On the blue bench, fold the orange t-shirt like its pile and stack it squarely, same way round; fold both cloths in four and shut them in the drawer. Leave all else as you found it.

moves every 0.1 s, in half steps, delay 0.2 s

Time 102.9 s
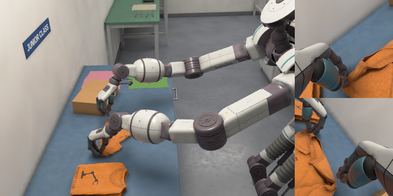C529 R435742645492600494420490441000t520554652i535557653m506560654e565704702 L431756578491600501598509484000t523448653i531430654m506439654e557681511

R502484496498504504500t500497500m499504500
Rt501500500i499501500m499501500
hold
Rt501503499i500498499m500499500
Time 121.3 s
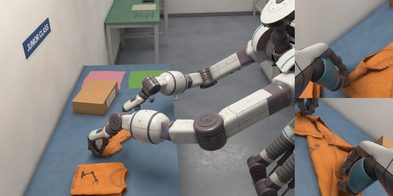C529 R472758642500600500400500497017t522539653i529575655m506577654e587727713 L431756578491600501598509484000t523448653i531430654m506439654e556681511

Rt499505500i500494500m500495500
Rt500505500i500493500m500495500
Rt500505500i500493499m500495500
Rt500505500i500493499m500495500
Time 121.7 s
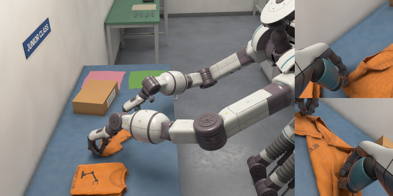C529 R472758642500600500400500497006t521544654i529569655m506572654e587727713 L431756578491600501598509484000t523448653i531430654m506439654e556681511

Rt500506500m500495500
Rt500507499m500495500
Rt500503499m500495500
Rm500495500
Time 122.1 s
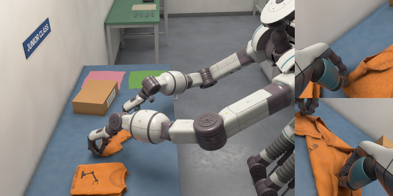C529 R472758642500600500400500497000t521546655i530565656m506566654e587727713 L431756578491600501598509484000t523448653i531430654m506439654e556681511

Rt501512497i500492497m500499499
Rt502522493i499486495m501497498
Rt503531489i499480492m501495496
Rt503530488i499479491m501494497
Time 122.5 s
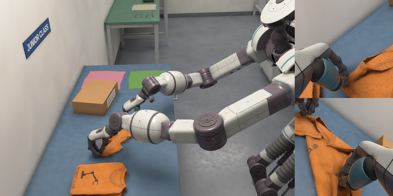C529 R472758642500600500400500497000t521548654i530564655m506563654e587727713 L431756578491600501598509484000t523448653i531430654m506439654e556681511

hold
Rm500494497
hold
R502500500
R504494496
R504484494e494492502
R506474490e492488502
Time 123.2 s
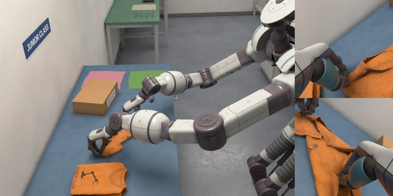C529 R472758642500600500400500497000t520549654i527564655m506563653e587727713 L431756578491600501598509484000t523448653i531430654m506439654e556681511

R508466488
R510466486
R508464486
R506468486
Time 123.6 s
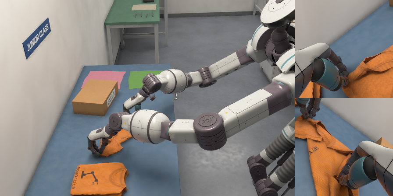C529 R473753640500600500400500497000t520549654i527564655m506562653e586726713 L431755578491600501598509484000t523448653i531430654m506439654e557681511

R506472490
R506480492
R504486496
hold
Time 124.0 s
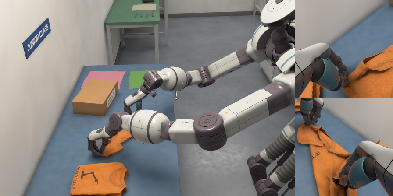C529 R475746637500600500400500497000t519549654i527563655m506563653e584724712 L431756578491600501598509484000t523448653i531430654m506439654e557681511

hold
R500502500
hold
hold
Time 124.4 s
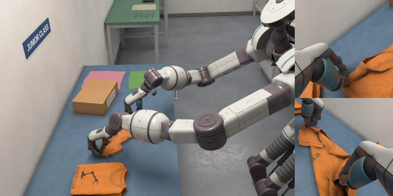C529 R475745637500600500400500497000t519549654i527563655m506563653e583724712 L431756578491600501598509484000t523448653i531430654m506439654e557681511

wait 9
R502490496
R506478490500498502500
R510464484500496504500
R514458480500496504500
R516454478500496504500
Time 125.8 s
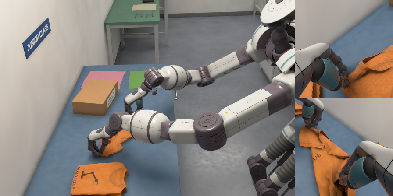C529 R476743636500600500400500496000t519549654i527563655m506563653e583724712 L431756578491600501598509484000t523448653i531430654m506439654e557681511

R516454474500494506500
R518458472500494506500e490488500
R522464468500494506500
R526474464500494504500
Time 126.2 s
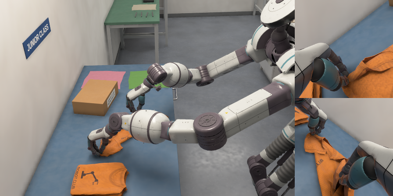C529 R479732630495600499400495492000t519549654i527563655m506563653e581721711 L431756578491600501598509484000t523448653i531430654m506439654e557681511

R530486460498492504500
R532494458498492502500
R532500456500494500500
R532500456500494500500
